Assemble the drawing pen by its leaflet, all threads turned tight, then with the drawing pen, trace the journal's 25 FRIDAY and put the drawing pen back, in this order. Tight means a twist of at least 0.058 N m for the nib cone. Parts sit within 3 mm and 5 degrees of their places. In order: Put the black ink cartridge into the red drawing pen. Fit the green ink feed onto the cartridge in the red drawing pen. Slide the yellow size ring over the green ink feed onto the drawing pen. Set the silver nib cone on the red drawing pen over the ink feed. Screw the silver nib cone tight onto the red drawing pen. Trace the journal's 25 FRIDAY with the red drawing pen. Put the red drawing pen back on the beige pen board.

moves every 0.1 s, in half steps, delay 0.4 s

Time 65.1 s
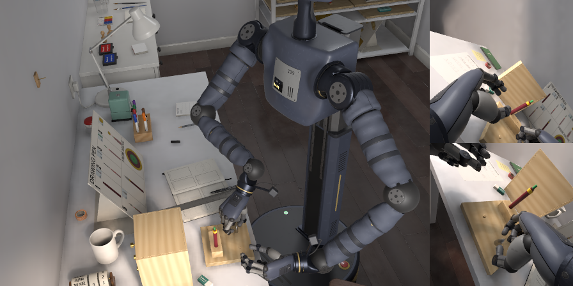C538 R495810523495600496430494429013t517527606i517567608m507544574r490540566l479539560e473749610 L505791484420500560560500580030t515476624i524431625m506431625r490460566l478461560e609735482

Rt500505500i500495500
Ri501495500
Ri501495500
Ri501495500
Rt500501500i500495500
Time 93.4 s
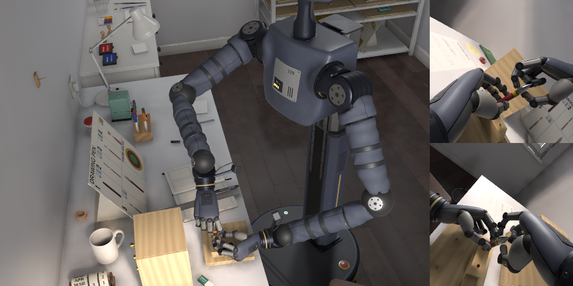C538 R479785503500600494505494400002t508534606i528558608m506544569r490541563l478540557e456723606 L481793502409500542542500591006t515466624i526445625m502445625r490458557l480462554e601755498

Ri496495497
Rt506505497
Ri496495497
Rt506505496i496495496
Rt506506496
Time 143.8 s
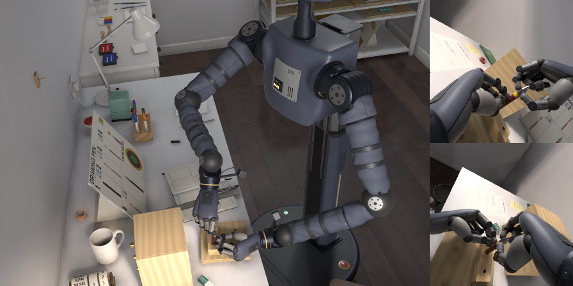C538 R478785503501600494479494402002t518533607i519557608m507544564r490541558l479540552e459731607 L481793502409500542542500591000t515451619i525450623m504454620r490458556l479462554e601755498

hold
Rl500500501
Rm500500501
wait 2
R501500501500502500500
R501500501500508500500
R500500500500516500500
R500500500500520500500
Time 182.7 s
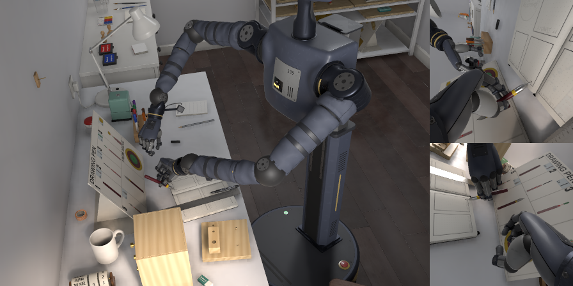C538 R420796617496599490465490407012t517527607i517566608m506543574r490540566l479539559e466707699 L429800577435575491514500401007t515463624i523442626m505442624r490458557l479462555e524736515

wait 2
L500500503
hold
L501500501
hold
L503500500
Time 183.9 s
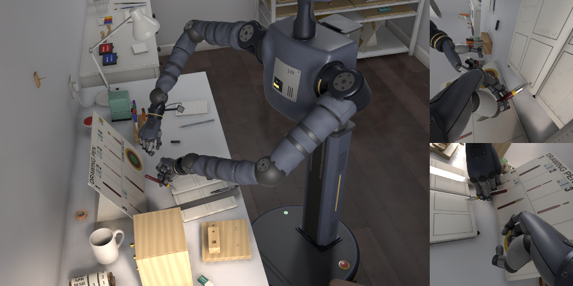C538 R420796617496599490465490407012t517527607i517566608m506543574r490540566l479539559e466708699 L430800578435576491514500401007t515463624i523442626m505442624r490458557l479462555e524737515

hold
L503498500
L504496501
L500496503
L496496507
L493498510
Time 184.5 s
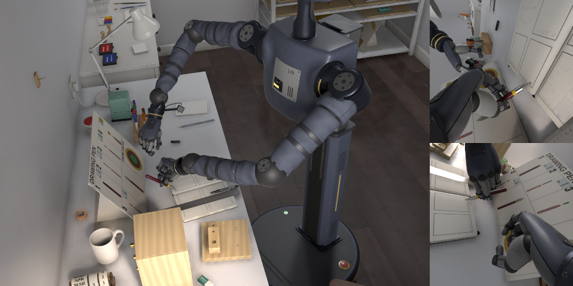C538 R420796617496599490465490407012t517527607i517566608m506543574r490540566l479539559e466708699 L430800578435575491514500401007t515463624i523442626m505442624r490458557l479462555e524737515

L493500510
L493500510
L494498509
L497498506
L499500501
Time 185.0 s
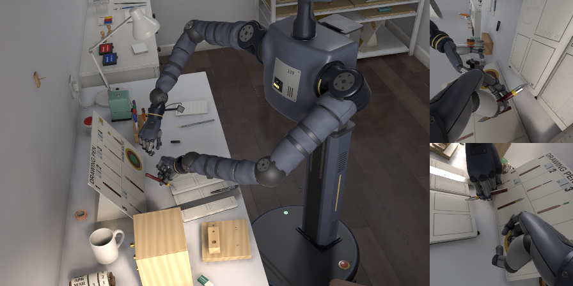C538 R420796617496599490465490407012t517527607i517566608m506543574r490540566l479539559e466707699 L430799579435576491514500401007t515463624i523442626m505442624r490458557l479462555e523737516

hold
hold
hold
L499500499
L497502497
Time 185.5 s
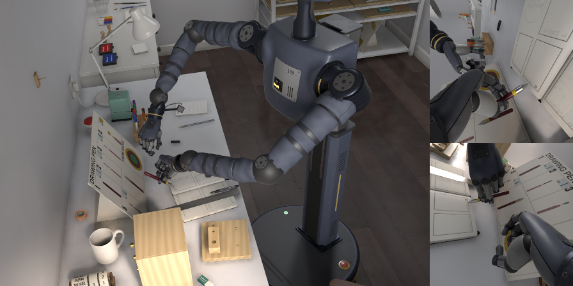C538 R420796617496599490465490407012t517527607i517566608m506543574r490540566l479539559e466707699 L428799581435576491514500401007t515463624i523442626m505442624r490458557l479462555e523737518

L496504499
L499504499
hold
L501500496
hold
hold
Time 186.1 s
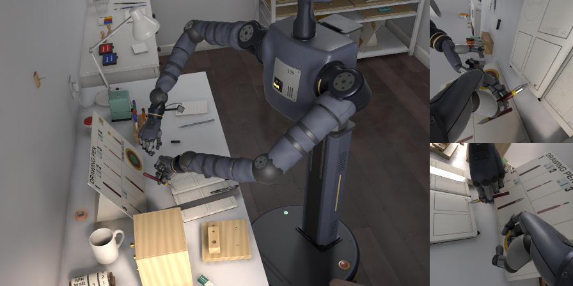C538 R420796617496599490465490407012t517527607i517566608m506543574r490540566l479539559e466707699 L428800580435576491514500401007t515463624i523442626m505442624r490458557l479462555e522737518

L501500499
L503500500
hold
L504500501
L506500500
hold
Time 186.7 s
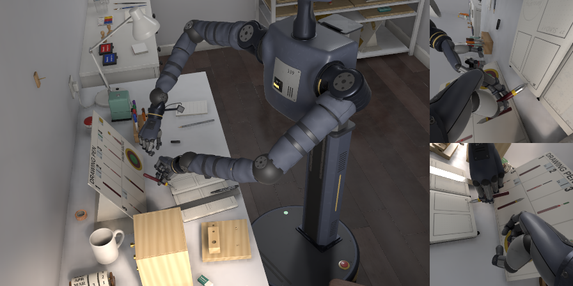C538 R420796617496599490465490407012t517527607i517566608m506543574r490540566l479539559e466707699 L428800580435576491514500401007t515463624i523442626m505442624r490458557l479462555e523737518

L503500500
L503500500
hold
L503496500
L506494500
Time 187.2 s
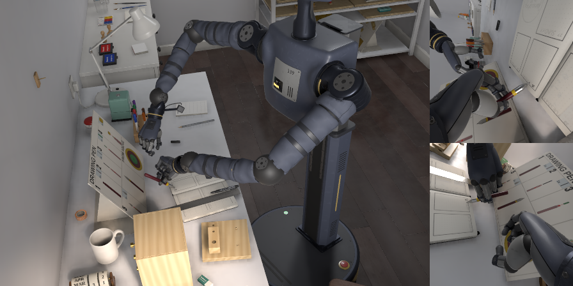C538 R420796617496599490465490407012t517527607i517566608m506543574r490540566l479539559e466707699 L429800580435575491514500401007t515463624i523442626m505442624r490458557l479462555e523737517

L501494499
L497498500
L494502500
L494504500
hold
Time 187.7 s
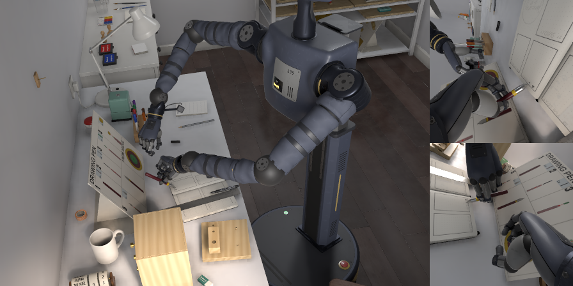C538 R420796617496599490465490407012t517527607i517566608m506543574r490540566l479539559e466708699 L430799580435576491514500401007t515463624i523442626m505442624r490458557l479462555e524737516

L499502501
L500500503
L500500503
hold
hold
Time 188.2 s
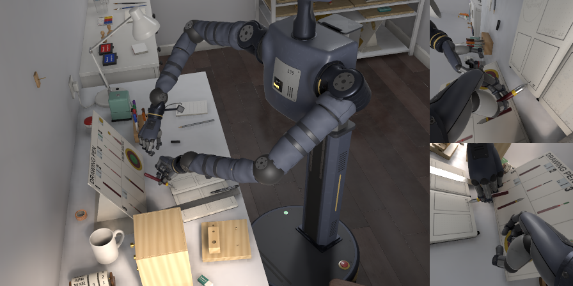C538 R420796617496599490465490407012t517527607i517566608m506543574r490540566l479539559e466707699 L429800580435576491514500401007t515463624i523442626m505442624r490458557l479462555e523737518

L503496500
L504494501
L504496504
L504500504
L501502504
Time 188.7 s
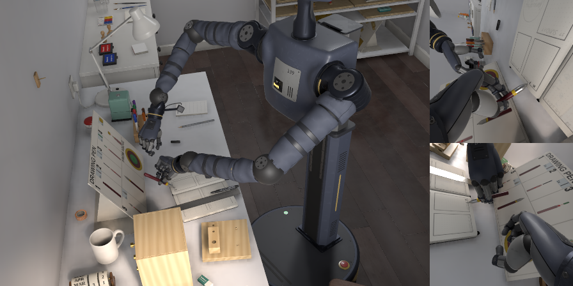C538 R420796617496599490465490407012t517527607i517566608m506543574r490540566l479539559e466707699 L429799581435576491514500401007t515463624i523442626m505442624r490458557l479462555e523737518

L496504501
L494504500
L496502499
hold
L497498500
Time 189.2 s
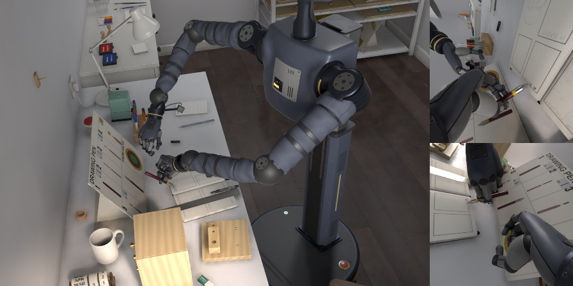C538 R420796617496599490465490407012t517527607i517566608m506543574r490540566l479539559e466707699 L429799581435576491514500401007t515463624i523442626m505442624r490458557l479462555e523737518

L496498499
L496500499
hold
hold
hold
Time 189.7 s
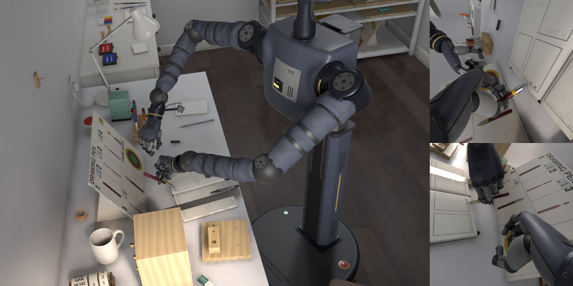C538 R420796617496599490465490407012t517527607i517566608m506543574r490540566l479539559e466707699 L428800581435576491514500401007t515463624i523442626m505442624r490458557l479462555e522737519

L500500503
hold
L500500503
L500500503
hold
L501498501
hold
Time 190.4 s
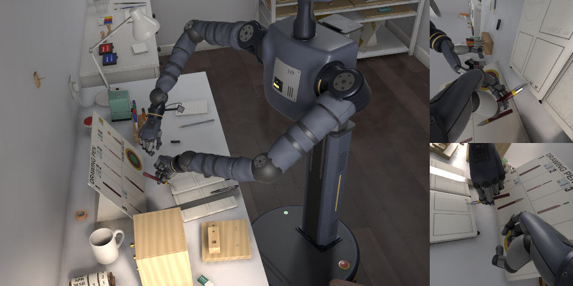C538 R420796617496599490465490407012t517527607i517566608m506543574r490540566l479539559e466707699 L427800582435576491514500401007t515463624i523442626m505442624r490458557l479462555e522737519

L503500500
L503500497
L503500497
hold
L501500499
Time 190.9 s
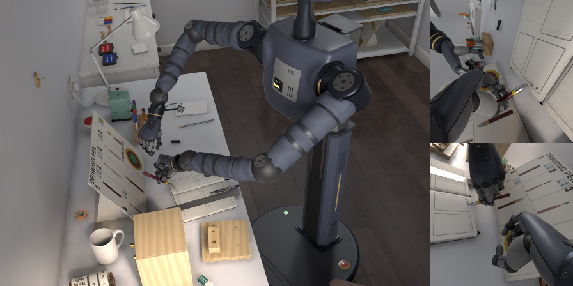C538 R420796617496599490465490407012t517527607i517566608m506543574r490540566l479539559e466707699 L428800582435576491514500401007t515463624i523442626m505442624r490458557l479462555e522737519

L503500497
hold
hold
L500500503
L501500504e496494499
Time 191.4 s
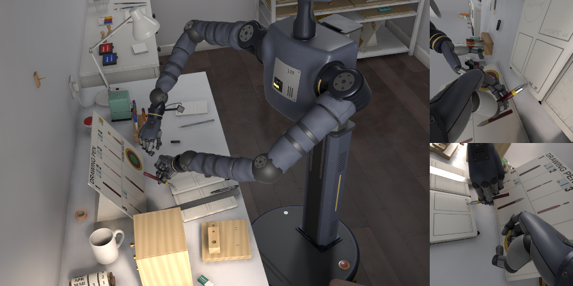C538 R420796617496599490465490407012t517527607i517566608m506543574r490540566l479539559e466707699 L428800581435576491514500401007t515463624i523442626m505442624r490458557l479462555e522737519

L501498504
L501498501
L501500501
L501500501
L504496501
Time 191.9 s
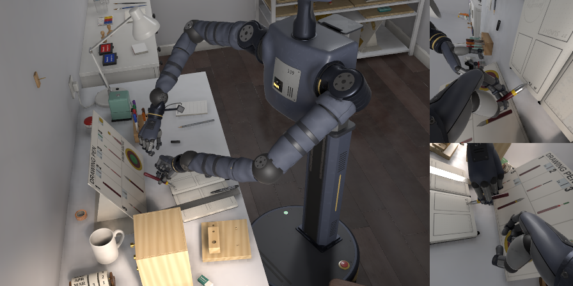C538 R420796617496599490465490407012t517527607i517566608m506543574r490540566l479539559e466708699 L428800582435575491514500401007t515463624i523442626m505442624r490458557l479462555e522736518

L504494501
L499496501
L492498503
hold
hold
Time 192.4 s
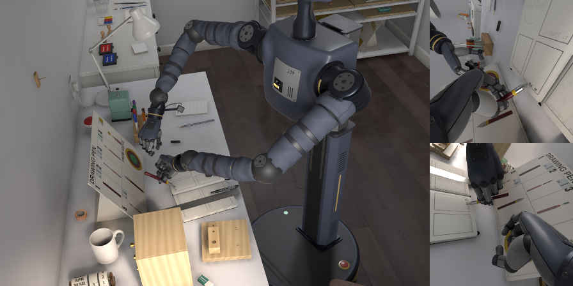C538 R420796617496599490465490407012t517527607i517566608m506543574r490540566l479539559e466708699 L429799582435576491514500401007t515463624i523442626m505442624r490458557l479462555e522736518

hold
hold
hold
hold
L499500499
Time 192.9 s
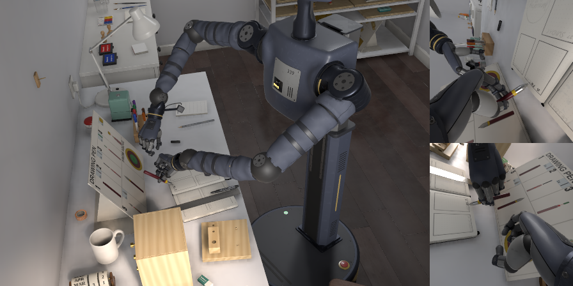C538 R420796617496599490465490407012t517527607i517566608m506543574r490540566l479539559e466708699 L428799583435575491514500401007t515463624i523442626m505442624r490458557l479462555e521736519

L497502497
L496504499
L500504500
hold
L504500501
L506500500
hold
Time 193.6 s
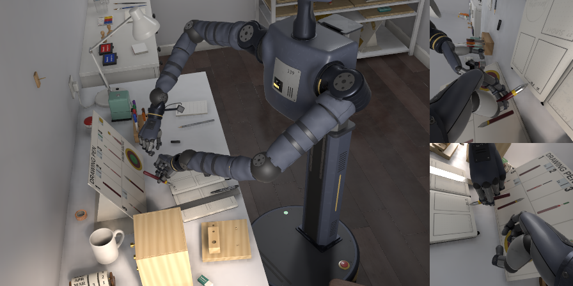C538 R420796617496599490465490407012t517527607i517566608m506543574r490540566l479539559e466708699 L427800582435576491514500401007t515463624i523442626m505442624r490458557l479462555e521736520

L504500499
hold
hold
L503496503
L504494501
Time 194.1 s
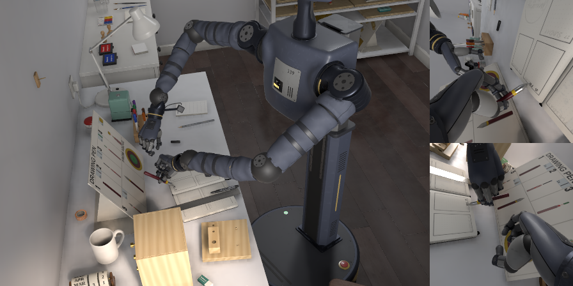C538 R420796617496599490465490407012t517527607i517566608m506543574r490540566l479539559e466708699 L428800583435575491514500401007t515463624i523442626m505442624r490458557l479462555e522736519

L501494501
L496498501
L493500501
L493500501
L494502500
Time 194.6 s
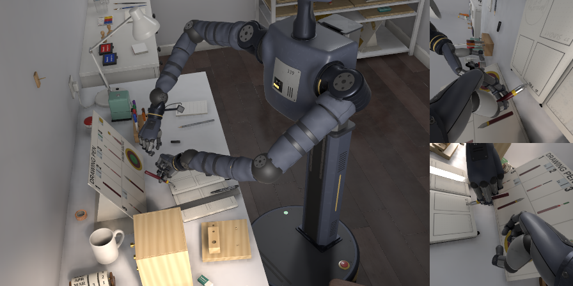C538 R420796617496599490465490407012t517527607i517566608m506543574r490540566l479539559e466708699 L429799583435576491514500401007t515463624i523442626m505442624r490458557l479462555e522736518

L494504500
L499504499
hold
L504500501
L507500501
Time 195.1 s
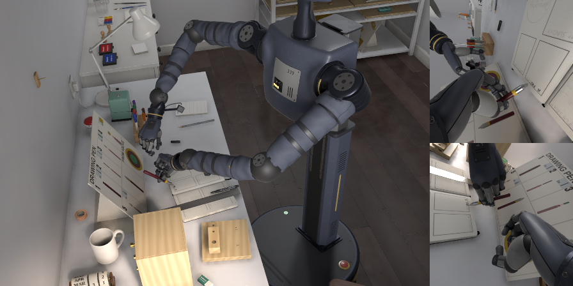C538 R420796617496599490465490407012t517527607i517566608m506543574r490540566l479539559e466708699 L427800583435576491514500401007t515463624i523442626m505442624r490458557l479462555e521736520

hold
L504500499
hold
hold
L500500503
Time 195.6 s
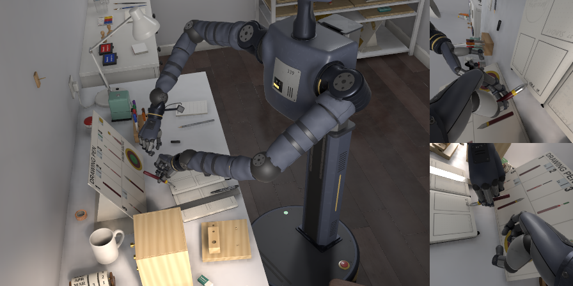C538 R420796617496599490465490407012t517527607i517566608m506543574r490540566l479539559e466708699 L428800583435576491514500401007t515463624i523442626m505442624r490458557l479462555e521736520

hold
L500500503
L499500501
L497500503
hold
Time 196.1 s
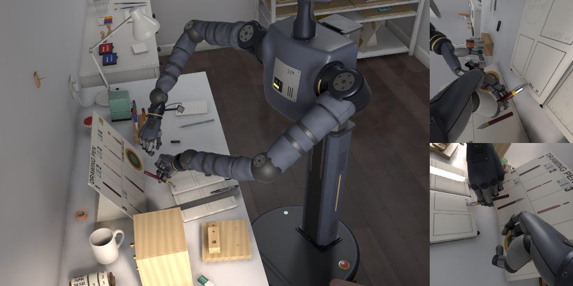C538 R420796617496599490465490407012t517527607i517566608m506543574r490540566l479539559e466708699 L428800583435575491514500401007t515463624i523442626m505442624r490458557l479462555e521737520

L497498500
L497498500
hold
L497500500
L499500499
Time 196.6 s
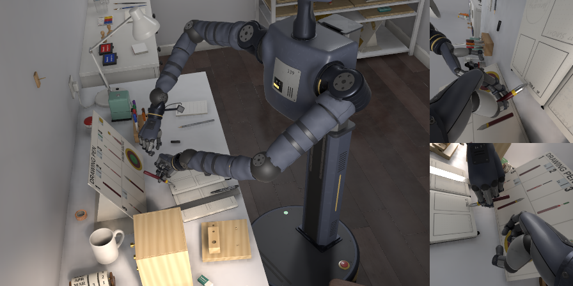C538 R420796617496599490465490407012t517527607i517566608m506543574r490540566l479539559e466708699 L428800584435576491514500401007t515463624i523442626m505442624r490458557l479462555e521736520

hold
L500500497
L499500496
hold
L501498496
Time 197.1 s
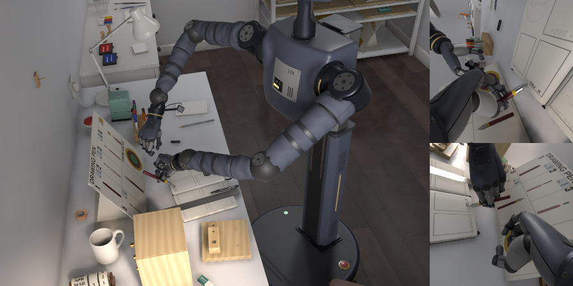C538 R420796617496599490465490407012t517527607i517566608m506543574r490540566l479539559e466708699 L427800584435576491514500401007t515463624i523442626m505442624r490458557l479462555e521736521

hold
hold
L503498500
L504494501
L504496504
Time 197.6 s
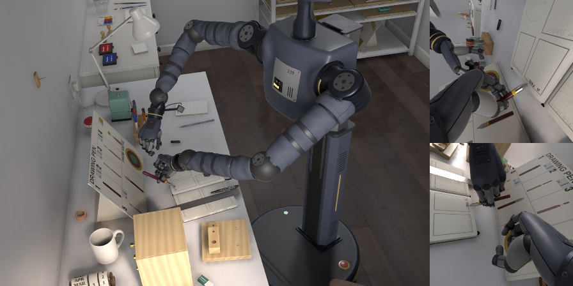C538 R420796617496599490465490407012t517527607i517566608m506543574r490540566l479539559e466708699 L427800583435576491514500401007t515463624i523442626m505442624r490458557l479462555e521736520

L504498504
L504500507
L504500507
hold
hold
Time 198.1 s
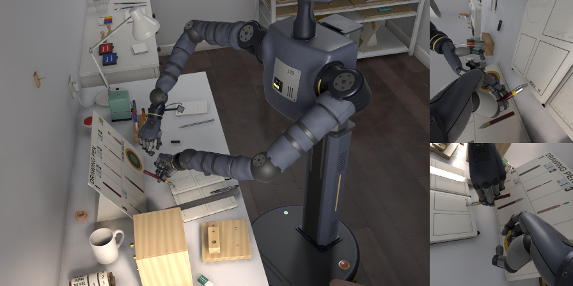C538 R420796617496599490465490407012t517527607i517566608m506543574r490540566l479539559e466708699 L428799584435575491514500401007t515463624i523442626m505442624r490458557l479462555e521736520

hold
L499502501
L496504501
L496504501
L497502500
L497500500
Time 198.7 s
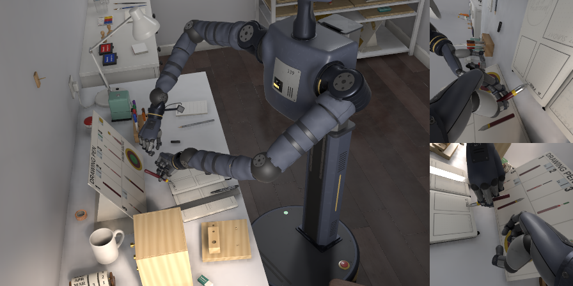C538 R420796617496599490465490407012t517527607i517566608m506543574r490540566l479539559e466708699 L428799584435575491514500401007t515463624i523442626m505442624r490458557l479462555e521737520

L496500501
L494500500
hold
L497500500
hold
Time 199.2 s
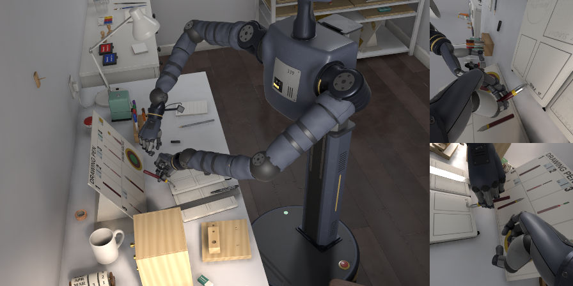C538 R420796617496599490465490407012t517527607i517566608m506543574r490540566l479539559e466708699 L427800585435576491514500401007t515463624i523442626m505442624r490458557l479462555e521736522

L501498501
L504498501
L504500501
L504502501
L504500501
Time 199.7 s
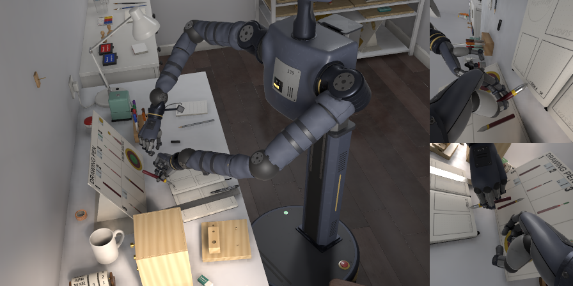C538 R420796617496599490465490407012t517527607i517566608m506543574r490540566l479539559e466708699 L426800585435576491514500401007t515463624i523442626m505442624r490458557l479462555e520736522

L504500501
hold
hold
L503496500
L506494500
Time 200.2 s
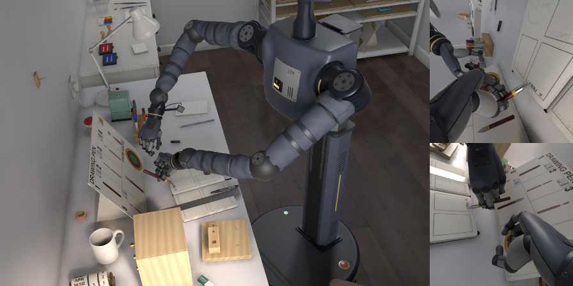C538 R420796617496599490465490407012t517527607i517566608m506543574r490540566l479539559e466708699 L427800586435575491514500401007t515463624i523442626m505442624r490458557l479462555e521737522

L503494497
L500498494
L497502494
L494504497
L496504501
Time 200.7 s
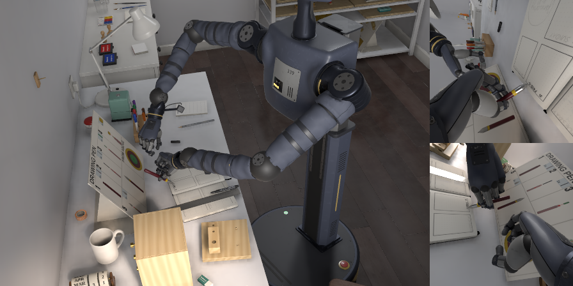C538 R420796617496599490465490407012t517527607i517566608m506543574r490540566l479539559e466708699 L428799586435576491514500401007t515463624i523442626m505442624r490458557l479462555e521737521

L499502504
L500500503
L499500501
hold
L500500500
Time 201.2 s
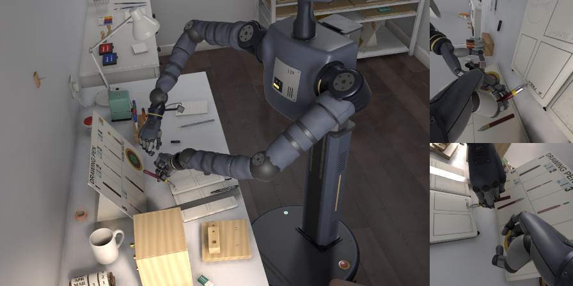C538 R420796617496599490465490407012t517527607i517566608m506543574r490540566l479539559e466708699 L427800585435576491514500401007t515463624i523442626m505442624r490458557l479462555e521737522

L503496500
L504494501
L501494501
L497498503
L494502503
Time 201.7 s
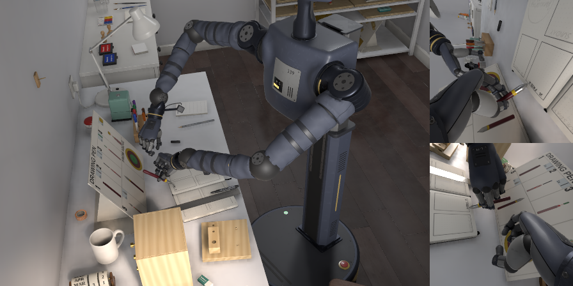C538 R420796617496599490465490407012t517527607i517566608m506543574r490540566l479539559e466708699 L427800585435576491514500401007t515463624i523442626m505442624r490458557l479462555e521737522

L493506501
L497504500
L501500501
L503500503
L503500503
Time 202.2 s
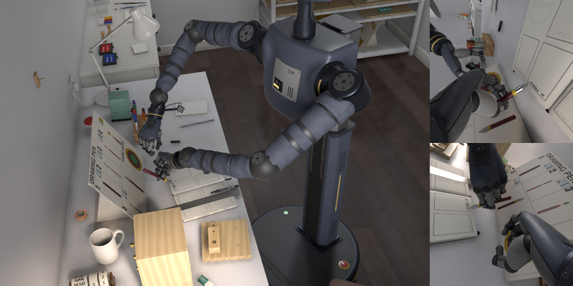C538 R420796617496599490465490407012t517527607i517566608m506543574r490540566l479539559e466708699 L427799586435576491514500401007t515463624i523442626m505442624r490458557l479462555e520736523

hold
hold
L499500501
hold
L497500503
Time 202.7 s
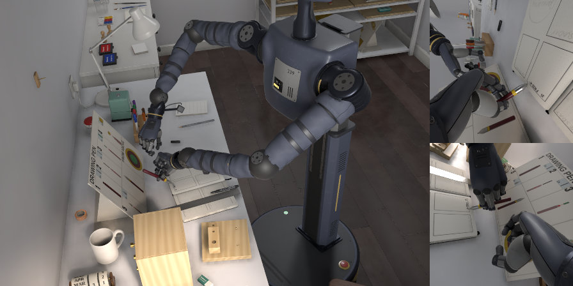C538 R420796617496599490465490407012t517527607i517566608m506543574r490540566l479539559e466708699 L427800586435576491514500401007t515463624i523442626m505442624r490458557l479462555e520737523

hold
hold
hold
L501496499
L504494499
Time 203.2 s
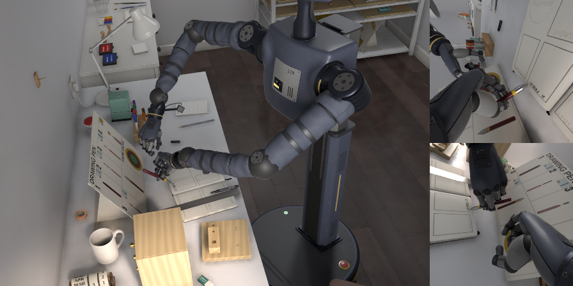C538 R420796617496599490465490407012t517527607i517566608m506543574r490540566l479539559e466708699 L426800587435575491514500401007t515463624i523442626m505442624r490458557l479462555e520736524

L507494499
L507498499
L501502499
L497504500
L497504500e503508506
